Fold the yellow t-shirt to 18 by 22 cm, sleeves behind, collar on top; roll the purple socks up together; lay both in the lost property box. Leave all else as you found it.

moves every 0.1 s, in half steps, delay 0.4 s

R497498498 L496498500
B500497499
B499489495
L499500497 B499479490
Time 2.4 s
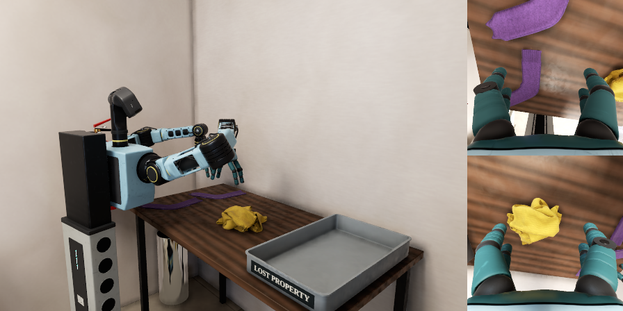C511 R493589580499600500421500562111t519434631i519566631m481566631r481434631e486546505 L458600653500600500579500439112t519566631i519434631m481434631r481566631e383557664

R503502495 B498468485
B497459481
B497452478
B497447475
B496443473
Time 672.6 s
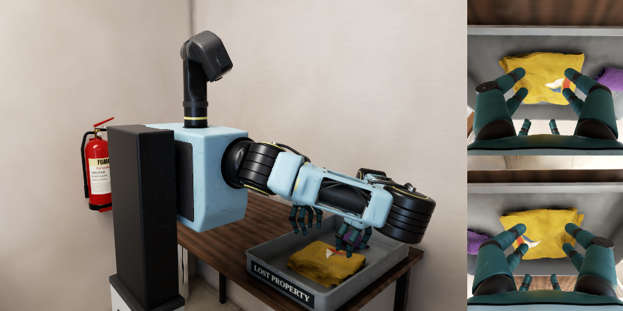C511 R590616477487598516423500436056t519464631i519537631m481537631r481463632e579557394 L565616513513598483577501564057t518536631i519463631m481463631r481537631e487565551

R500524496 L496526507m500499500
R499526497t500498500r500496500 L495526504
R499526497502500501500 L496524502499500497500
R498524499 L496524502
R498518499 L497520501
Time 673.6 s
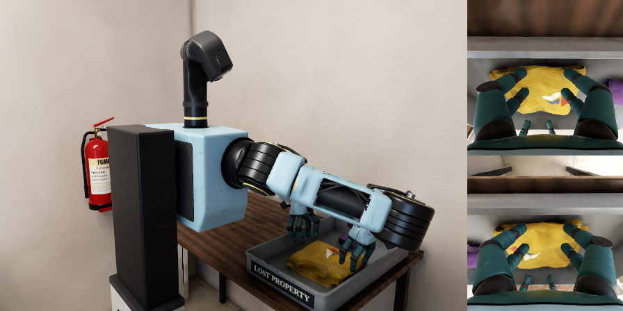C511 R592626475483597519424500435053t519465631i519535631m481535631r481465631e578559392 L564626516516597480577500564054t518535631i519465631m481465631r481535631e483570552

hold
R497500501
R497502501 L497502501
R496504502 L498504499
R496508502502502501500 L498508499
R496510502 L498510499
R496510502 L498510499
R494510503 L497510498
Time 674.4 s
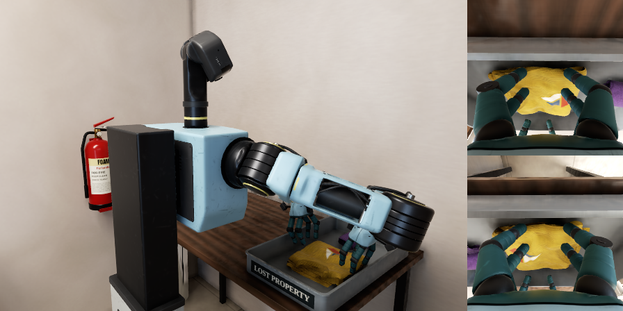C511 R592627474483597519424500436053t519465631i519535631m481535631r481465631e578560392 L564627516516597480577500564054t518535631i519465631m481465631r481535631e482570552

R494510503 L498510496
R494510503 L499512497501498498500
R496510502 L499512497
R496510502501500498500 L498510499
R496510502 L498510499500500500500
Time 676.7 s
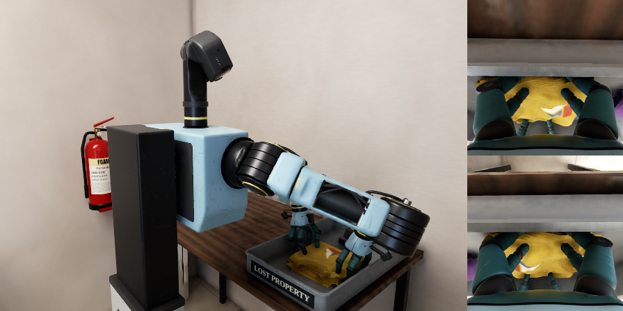C511 R590635477484597520423500436053t519465631i519535631m481535631r481465631e577563394 L566635514517597480577500564054t518535631i519465631m481465631r481535631e483573549

R493498505 L501498494
R494498506 L503498495
R494498506e506494510 L503498495
R494498506e506494510 L501498494
R492498507e504498509 L501498494
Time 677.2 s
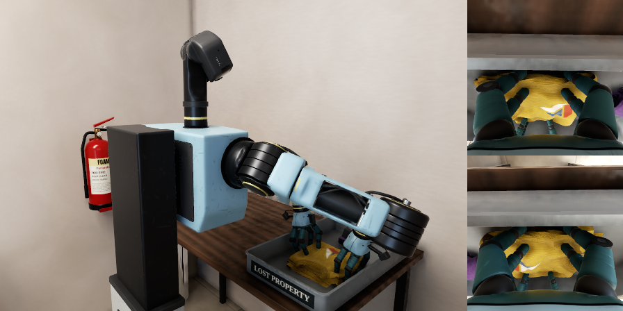C511 R589635478484597520423500436053t519465631i519535631m481535631r481465631e577564395 L567635513517597480577500564054t518535631i519465631m481465631r481535631e484573548

L501498494
R493498505 L503498495
hold
R495498504 L500500496
hold
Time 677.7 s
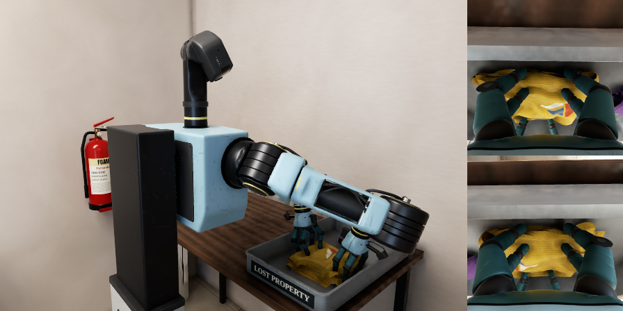C511 R588635479484597520423500436053t519465631i519535631m481535631r481465631e578563396 L568635512517597480577500564054t518535631i519465631m481465631r481535631e486573546

hold
L497498501
hold
hold
L496496502
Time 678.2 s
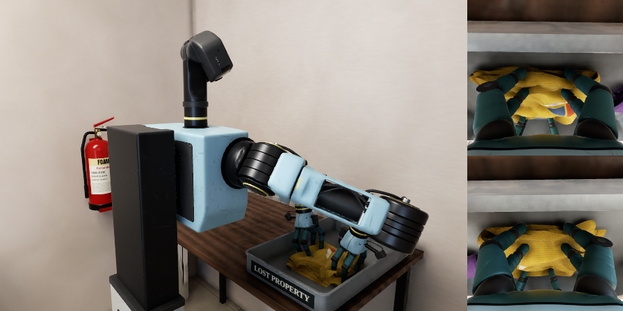C511 R588635480484597520423500436053t519465631i519535631m481535631r481465631e578563396 L568635511517597480577500564054t518535631i519465631m481465631r481535631e486573545

R498494499 L496494502
R500490496497498501500 L495490504
R501486494 L493488505
R500486496 L493486505
R500484496 L493484505
R499484497 L494484503
R500484496 L494484503
R499484497498500499500 L495484502501500503500
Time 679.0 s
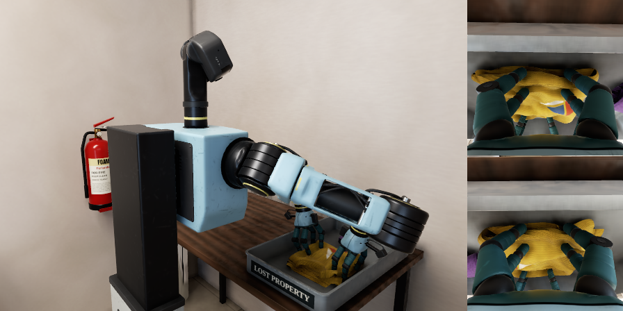C511 R588634479483597519424499436053t519465631i519535631m481535631r481465631e578563396 L568634512517597480577500564054t518535631i519465631m481465631r481535631e486572546

R499484497 L495482502
R498482499 L496482500
R498482499 L496482500
R497482501499500497500 L496484500
R497484501 L494484499
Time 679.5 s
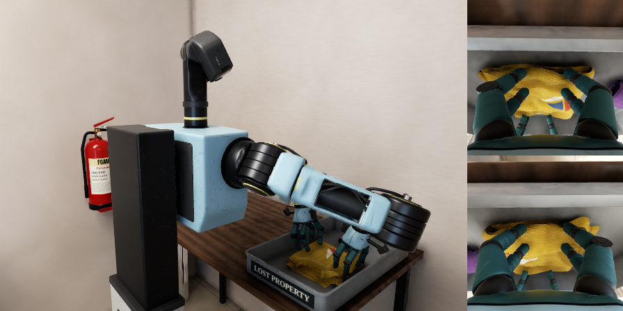C511 R589631478483597519424499436053t519465631i519535631m481535631r481465631e578562395 L567631513517597481577500564054t518535631i519465631m481465631r481535631e485571548

R497486501 L494486499502502501500
R498490499 L496490500
hold
hold
R497498501
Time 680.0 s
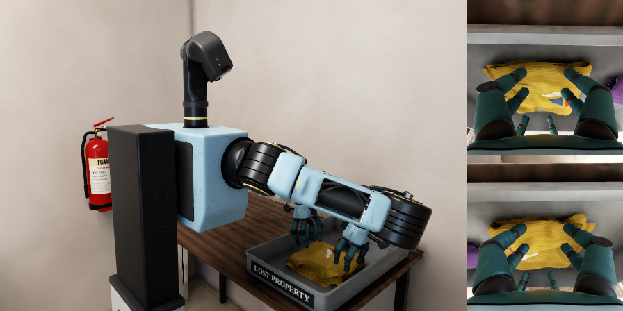C511 R589627478484597518424500435053t519465631i519535631m481535631r481465631e579560395 L567627512516597481577500564054t518535631i519465631m481465631r481535631e485570549

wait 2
R496496502t500488500i500512500m500512500r500488500 L497496498t500512500i500488500m500488500r500512500
R496492502498500499500t500476500i500524500m500524500r500476500 L498492496t500524500i500476500m500476500r500524500
R494486506t500476500i500527500m500527500r500474500 L498488495502498501500t500523501i500473500m500473500r500526500
R493484508497500498500t500482499 L498484492t500518500
R493482508i500510499r500490499 L499482490503500502500m500490499
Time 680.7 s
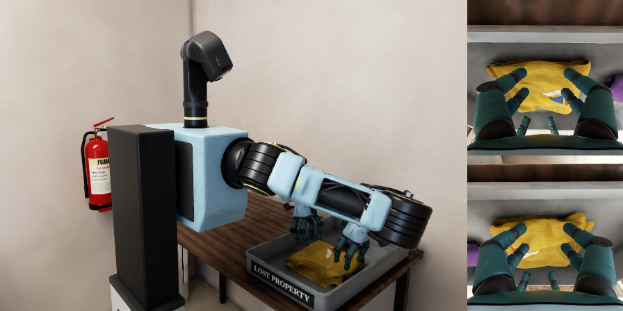C511 R589626478484597518424500436053t519465631i519535631m481535631r481465631e579560395 L567626512515597481577500564054t518535631i519465631m481465631r481535631e486569549

R493482508497500498500 L499482490503500502500r500504500
R493482508498500496500 L499482490503500502500i500499500
R492482507498500496500 L499482490503500502500
R492482507498500496500 L499482490
R493482508497500498500 L499482490503500502500
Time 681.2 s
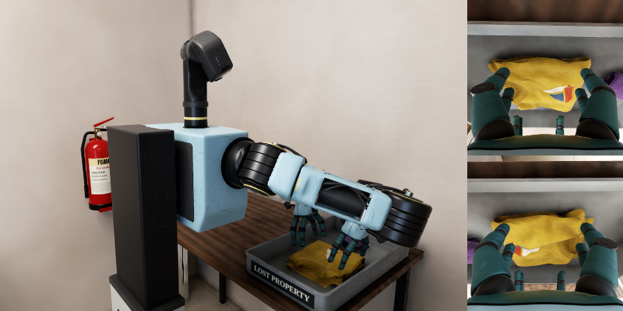C511 R588624479485597517424499436108t519438631i519562632m481562632r481439632e579560396 L567624511515597482577500564108t518562631i519438631m481438631r481561631e487568548

R492482509497500498500 L499482490
R493482508497500498500 L499482490503500502500
R492482509497500498500 L499484490502500504500
R493482508497500498500 L499484490
R493482508498500496500 L500482488503500502500
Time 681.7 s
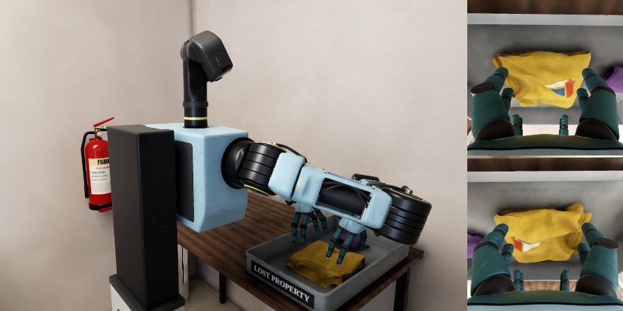C511 R587620481487598515423500436109t519437631i519563631m481563631r481437631e580559397 L567620509513598485577500564110t518564631i519437631m481437631r481563631e489566547

R493482508498500496500 L499482490503500502500
R492482507 L499482490503500502500
R492482507497500498500 L499484490
R493486508 L498486492502500501500
R494490506 L498488495502500501500
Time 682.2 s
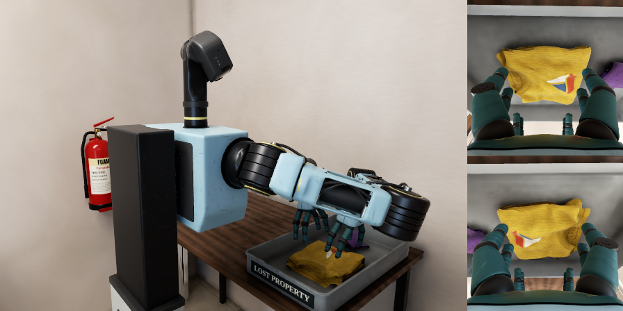C511 R586617482489599512423500436109t519437631i519563631m481563631r481437631e581558400 L567617507511599487577500564110t518564631i519437631m481437631r481563631e491564546

R496494502
hold
hold
hold
hold
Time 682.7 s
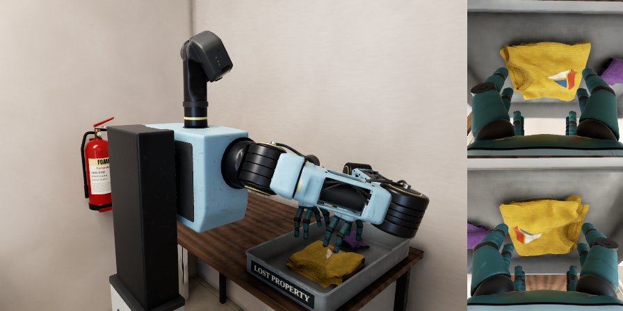C511 R585614484491599511423500436109t519437631i519563631m481563631r481437631e581558402 L568614505510599489577500564110t518564631i519437631m481437631r481563631e493562544

R498498496t500512500i500489500m500489500r500512500 L492500502t500489500i500512500m500512500r500488500
R498500492 L488500505498500499500
R499500486502500501500t500512500i500489500m500489500r500511500 L484500507t500489500i500512500m500512500r500489500
R500500479t500511500i500490500m500490500r500511500 L481500510497500498500t500490500i500511500m500511500r500490500
R499502477503500502500t500512500i500489500m500490500r500511500 L478502510497500498500t500489500i500511500m500511500r500489500
R500504475503502502500t500512500i500489500m500490500r500511500 L477504512497500498500t500489500i500511500m500512500r500489500
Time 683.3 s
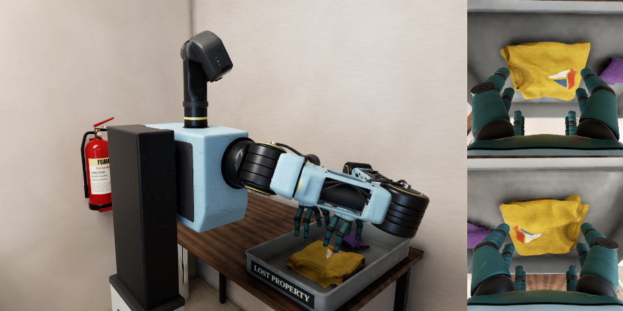C511 R586613484490599511423500436099t519443631i519558632m481559632r481442632e581558402 L567613505509599489577500564100t518558632i519442631m481442631r481558632e493562544

R499506477505500503500t500505500i500490500m500490500r500511500 L476506510497500498500t500490500i500511500m500511500r500490500
R499506477t500505500i500491500m500490500r500504500 L476508510495500497500t500499500i500503500m500503500r500498500
R499508477505500503500i500496500m500496500r500504500 L478510510495500497500t500493499i500512499m500512499r500489499
R501510478t500503500i500496500m500496500r500503500 L479510509496500495500t500498500i500503500m500503500r500498500
R500514479504500505500t500503499i500496499m500496499r500506499 L481514510496500495500t500491499i500512499m500512499r500488499
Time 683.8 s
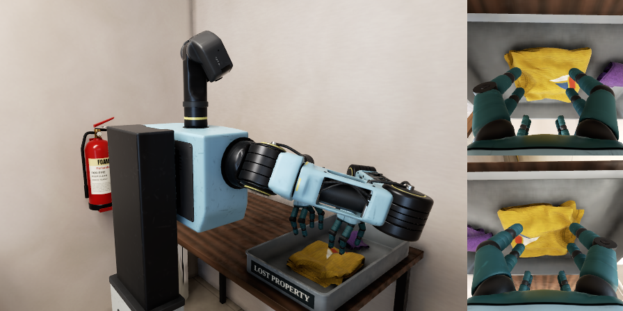C511 R586614479489599513423500436066t519460631i519543632m481544632r481458631e580557397 L564614507511599487577500564068t518542632i519458631m481459631r481542632e490564548

R499514481504500505500t500508499i500488498m500488498r500513498 L481516505495500497500t500499500i500499500m500498500r500500499
R500518484t500503499i500497499m500497499r500503499 L485518506i500498500r500501500
R498520487503500502500t500498500i500502500m500501500r500498500 L486520504497500498500
R499522490t500496501r500494501 L489522503
R498522492502500501500 L489522503r500501500
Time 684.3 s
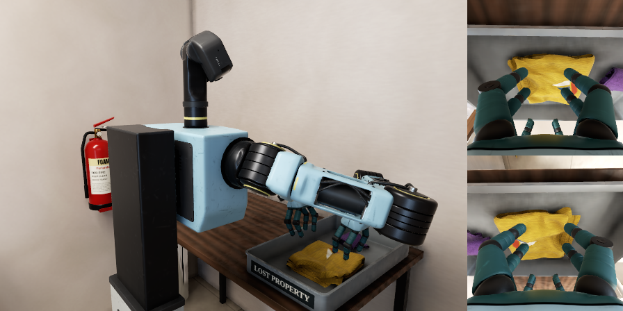C511 R587617474487598516423500436054t519465631i519535631m481536631r481465631e578556391 L560617509514598484576500564049t518534631i519468631m481469631r481533631e484566552

R497522494502500501500 L492522502498500499500
R498522495m500501500 L492524502497500498500
R498522496502500501500 L493524501
R498522496 L493522501
R498518499502500501500 L496518500
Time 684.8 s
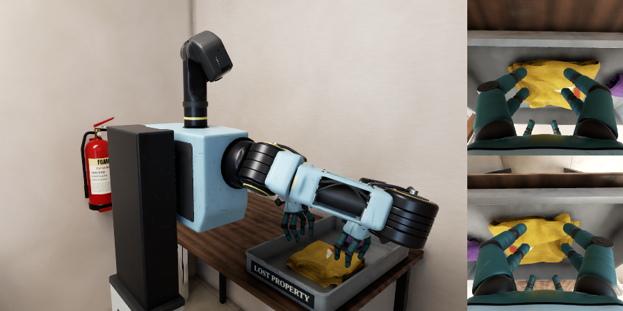C511 R587621472485597518423500436054t519465631i519535631m481535631r481465631e577557388 L558621509515597482576500564054t518535631i519465631m481465631r481536631e481569554

R498512499 L497514501
R497506501
hold
hold
hold
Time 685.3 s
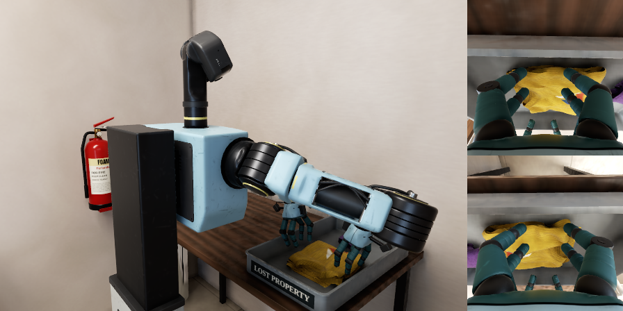C511 R587626471484597519423500436054t519465631i519535631m481535631r481465631e576558387 L557626509516597480576501564054t518535631i519465631m481465631r481536631e479571554

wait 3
L497500498
R498502499 L497502498499500497500
R497504501 L498506499
R497508501 L498508499
R497510501 L499510497
R496512500 L499512497
R496512500 L499512497
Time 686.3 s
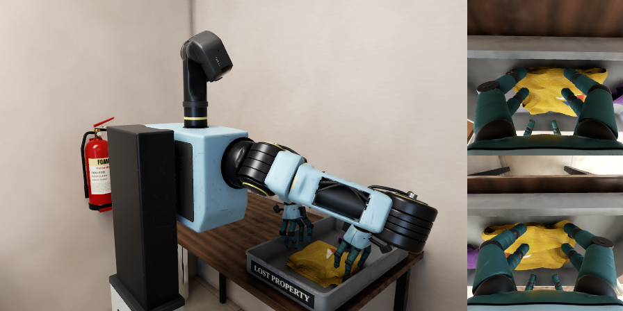C511 R587627471484597520423500436054t519465631i519535631m481535631r481465631e576558388 L557627509516597480576500564054t518535631i519465631m481465631r481536631e479572554

R495512502 L499512497
R496512502 L499512497
R496512502 L499512497
R496512502 L498512499
R496512502 L498510499
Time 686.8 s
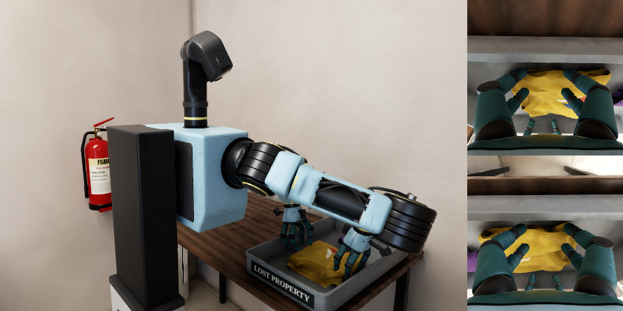C511 R587629471484597520423500436054t519465631i519535631m481535631r481465631e576559388 L557630509517597480577500564054t518535631i519465631m481465631r481536631e479573553

R496512502 L498510499
R494510503 L499510497
R494510503 L499510497
R494510503 L499510497
R496510502 L501508498
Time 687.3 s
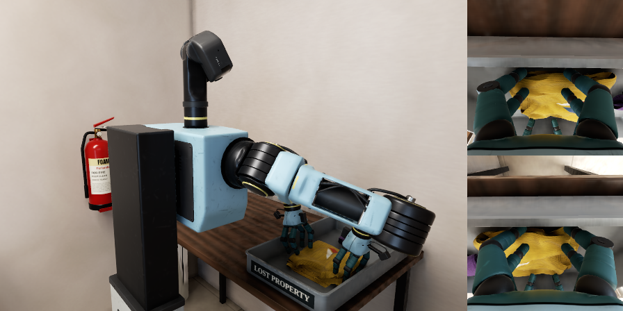C511 R586632472484597520423500436054t519465631i519535631m481535631r481465631e576560389 L558632508517597480577500564054t518535631i519465631m481465631r481536631e479574552

R496508502 L500506500
R496504502502500501500 L498504499
hold
hold
hold
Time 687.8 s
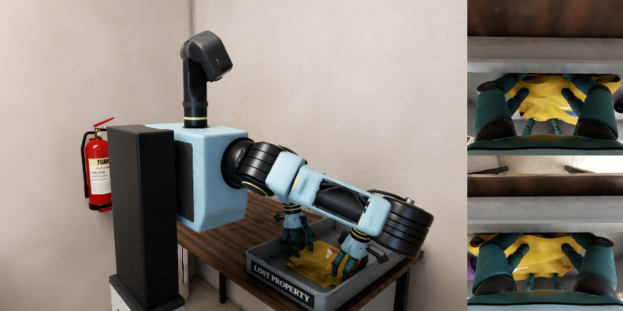C511 R586635472484597520423500436054t519465631i519535631m481535631r481465631e576562390 L558635508517597480576500564054t518535631i519465631m481465631r481536631e479575551

L498498499
R496500502
R495500504m500501500 L501498498500502500500
R493500505 L502498497
R492498507 L503498495
R492498507 L501500494
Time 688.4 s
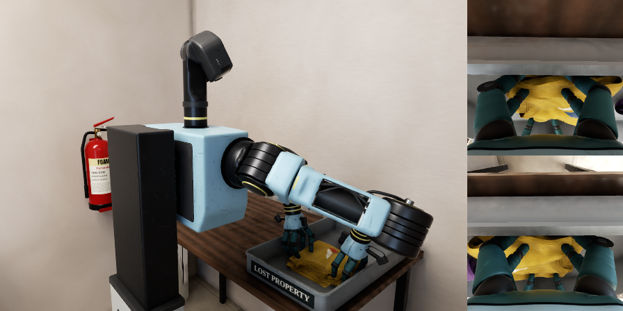C511 R586636473483596520423500436054t519465631i519535631m481535631r481465631e576562390 L558635507517597480577500564054t518535631i519465631m481465631r481536631e479575551

R492498507 L501500494
R492498507
R493498505 L500498496
R494498506 L503498495
R493500508 L503498495
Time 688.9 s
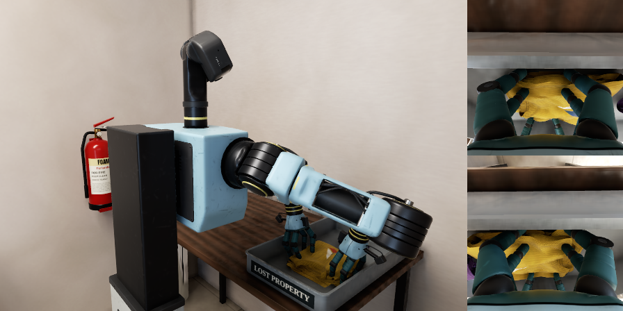C511 R585636474483596520423500436054t519465631i519535631m481536631r481465631e576562391 L559635506517597480577500564054t518535631i519465631m481465631r481536631e480575550

R493500508498500499500 L503498495
R492500507 L500498496
R492498507 L500498496
R493498505 L500500496
R494498503
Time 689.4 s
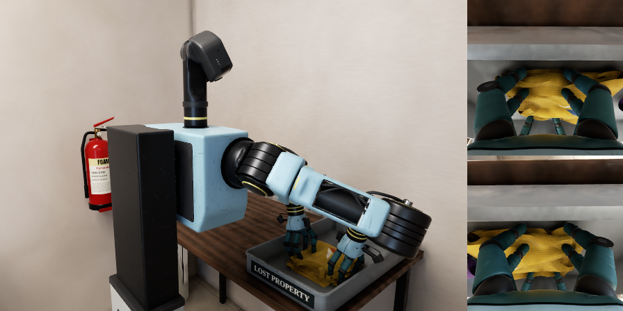C511 R584636475483596520423500436054t519465631i519535631m481536631r481465631e576563391 L560635505517597480577500564054t518535631i519465631m481465631r481536631e482575549

hold
L498498499
hold
hold
R498498499 L497496501
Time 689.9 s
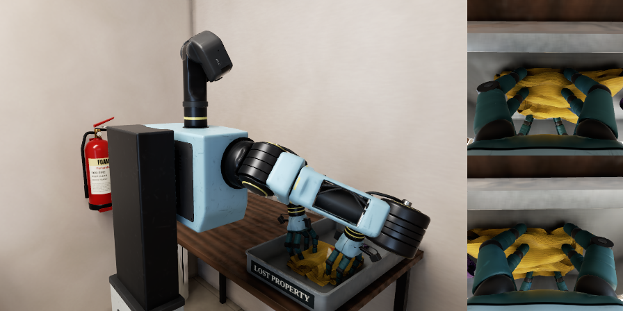C511 R583636476484597520423500436054t519465631i519535631m481536631r481465631e577563393 L561636505517597480577500564054t518535631i519465631m481465631r481536631e482575548

R499494497 L496494502
R502492497 L495492504
R503488495 L494490506
R503486495e503488495 L494486506
R501484494 L494486506
R500486496 L494486503
R499484497 L495486504
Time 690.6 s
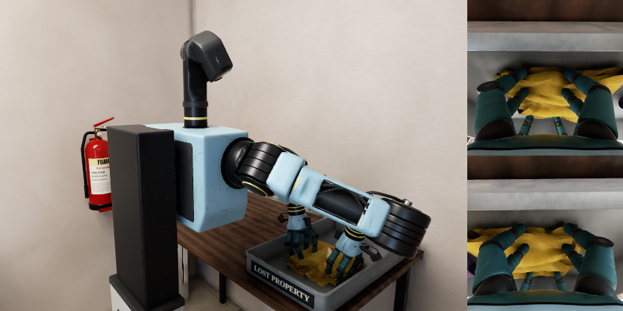C511 R583635476484597520423500436054t519465631i519535631m481536631r481465631e577563392 L561635505517597480577500564054t518535631i519465631m481465631r481536631e482575549

R499484497 L496484502
R498484499 L496484502
R500484500 L497484501
R500484500 L496486502502500501500
R500484500499500497500 L496486502
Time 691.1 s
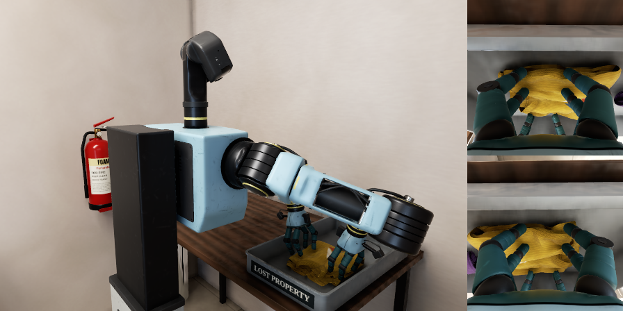C511 R584632475484597520423500436054t519465631i519535631m481536631r481465631e577561391 L560632506517597480577500564054t518535631i519465631m481465631r481536631e482574550

R500484500 L497484501
R500484500 L499484502
R497484501 L499486502
R497486501 L497488501
R497490501
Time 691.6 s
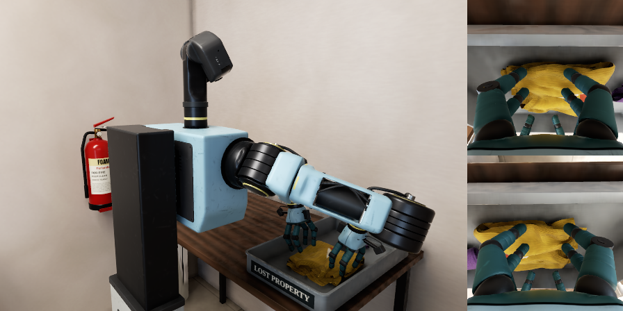C511 R584629475484597519423500436054t519465631i519535631m481536631r481465631e577560390 L560629506516597481577500564054t518535631i519465631m481465631r481536631e482572551

L497494501
hold
hold
hold
R497496501498500499500t500488500i500512500m500511500r500488500 L498496499502500501500t500512500i500488500m500488500r500511500
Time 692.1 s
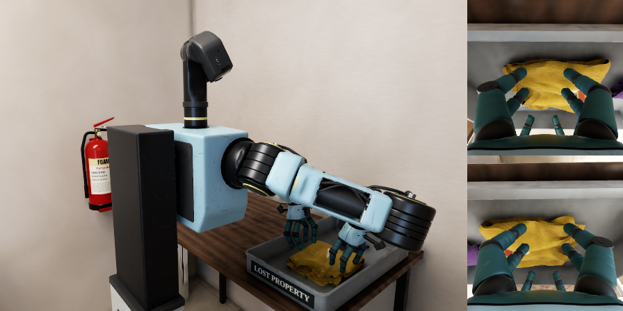C511 R585626475485597519423501436054t519465631i519535631m481536631r481465631e577559390 L560626506516597481577500564054t518535631i519465631m481465631r481536631e482571551

R498492503t500476500i500524500m500523500r500476500 L501494498t500524500i500476500m500476500r500523500
R498488508497500498500t500476500i500526500m500526500r500474500 L504490498502500501500t500523500i500473500m500474500r500526500
R499486511t500482499 L505488498503500502500t500518499
R499484511497500498500t500492499r500490499 L505486498i500490499
R499484511 L505484498503498502500
R499484511498500496500 L506484497
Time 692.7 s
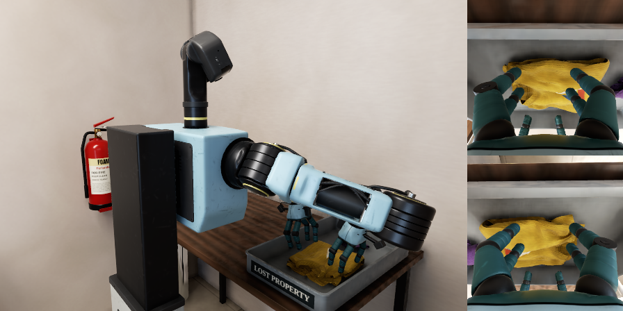C511 R585626475485597519423500436083t519449632i519549632m481548632r481451632e578559390 L560625506516597481577500564083t518551632i519452632m481451632r481548632e483571551

R499484511 L506484497503500502500m500499500
R499484511497500498500 L505484498503500502500
R498484512497500498500 L505484498503500502500
R498484512497500498500 L506484497503500502500
R499484511497500498500 L506484497
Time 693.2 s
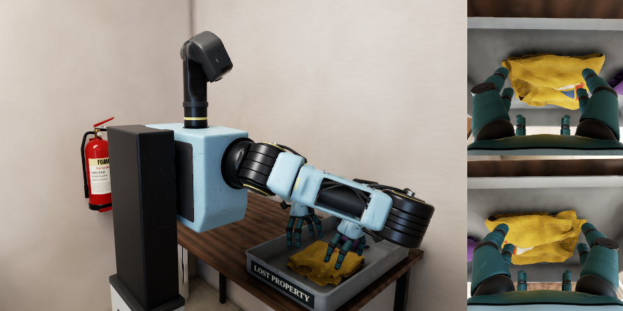C511 R585623477487598516423500436109t519437631i519563631m481563631r481437631e578559393 L562623506514598483577500564110t518563631i519437631m481438631r481563631e485569549

R499484511497500498500 L505484498502500504500
R499484511 L506484497
R499484511498500496500 L508484498503500502500
R497484510 L507484499503500502500
R496482511498500496500 L505484498503500502500
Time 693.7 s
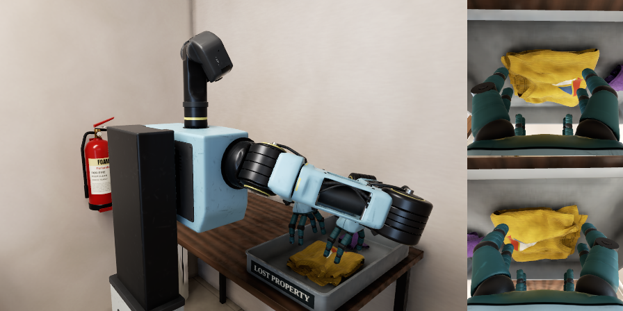C511 R585619480488598514423500436109t519437631i519563631m481563631r481437631e579559396 L564619505512598486577500564110t518563631i519437631m481437631r481563631e488567548

R498482512497500498500 L506484497503500502500
R499484511497500498500 L506484497
R499486511497500498500 L506486497503500502500
R498488508 L505488498
R499490506 L503490499
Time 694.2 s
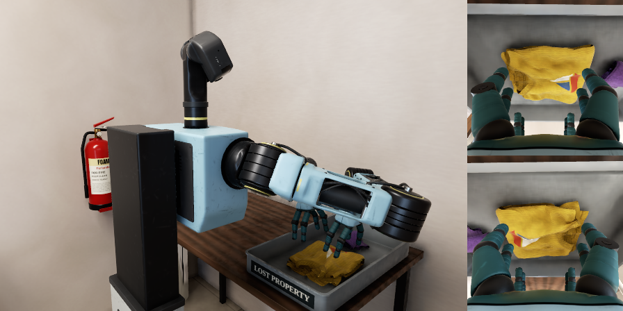C511 R585616482490599512423500436109t519437631i519563631m481563631r481437631e580558399 L566616505510599488577500564110t518563631i519437631m481437631r481563631e491564546

R498492503
hold
hold
hold
hold
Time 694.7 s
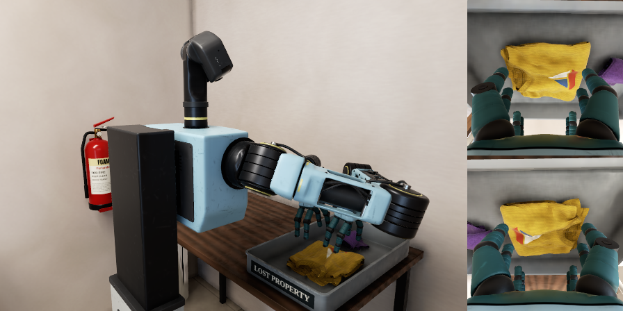C511 R586614484491599510423500436109t519437631i519563631m481563631r481437631e581558402 L568614505509599490577500564110t518563631i519437631m481437631r481563631e494562544

R499494502498504499500t500512500i500488500m500488500r500512500 L490492506t500503500i500497500m500497500r500503500
R502488504498510499500 L482484511
R507478508501516498500t500509500i500492500m500492500r500508500 L473472519
R511472513501520498500t500504501i500493501m500493501r500507501 L465466526502500501500
R513468514500524500500t500501500i500498500m500498500r500502500 L461462528
R513470517500526500500t500506501i500492501m500492501r500507501 L458462529501500503500
R515474518500528500500t500512500i500483500m500483500r500516500 L457464531
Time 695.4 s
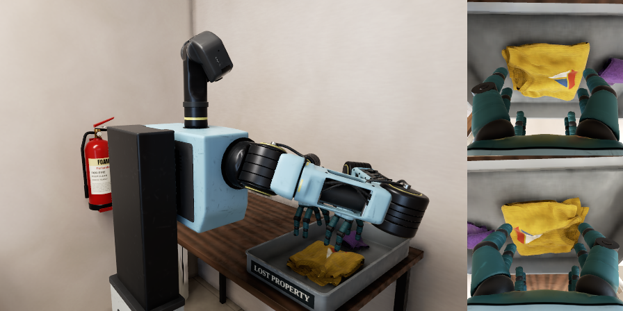C511 R586613484491599510422499438093t519446631i519555632m481555631r481445632e581558402 L567612505509599490577500564112t518566631i519435631m481435631r481565631e493562545

R519478520501528498500t500499499i500501499m500501499r500498499 L456466533501500503500
R520484521501530498500m500505499r500495499 L458472534
R519490523503532499500 L459478532
R518496524504534500500t500497500r500496499 L460482530501500503500
R517500526505534498500 L461484528502500504500
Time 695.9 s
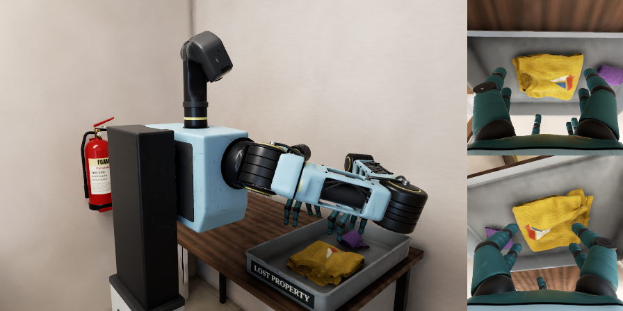C511 R589607487493599512412500453075t519454632i519545632m481546632r481454632e582556405 L559605511509599490577500564112t518566631i519434631m481434631r481566631e487560552

R516502528505534498500e502500522 L463486529
R515502529505534498500e502498524 L464488528
R516500532505532498500 L464490528502500501500
R515500534505534498500 L465490526
R514502536505532498500 L466490527502500504500
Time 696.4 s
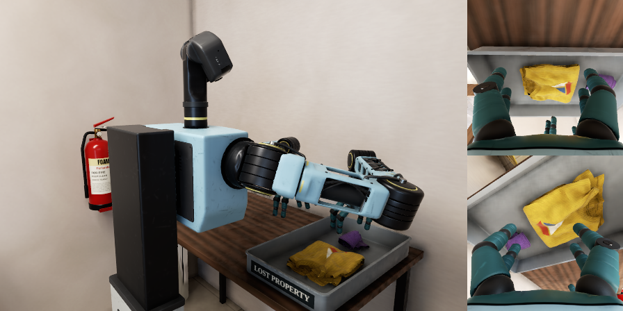C511 R594605493497599515403500475084t519449631i519550631m481550631r481450631e583557409 L551600518508599491577500564112t518566631i519434631m481434631r481566631e480559559

R514502536505534498500 L466490527
R513504537505534498500 L467492525
R512502536505534498500 L467492525502500501500
R510504535505532498500 L468492523
R511504534505532498500 L471492523503500502500
